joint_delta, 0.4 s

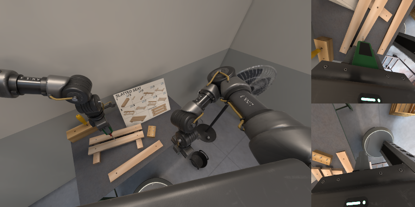R joints 84 18 -123 136 -68 -29 90, 298 -179 139, 0 0 -100, -91 -41 0, 0. L joints 103 28 -118 118 -65 0 112, 456 207 242, 0 0 -100, -90 -43 0, 42. Torso joints 896. Base. Camera 128 -13 770, 66 -12 -75, -17 -98 0

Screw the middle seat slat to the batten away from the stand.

L528655453530497488368490 B500500500
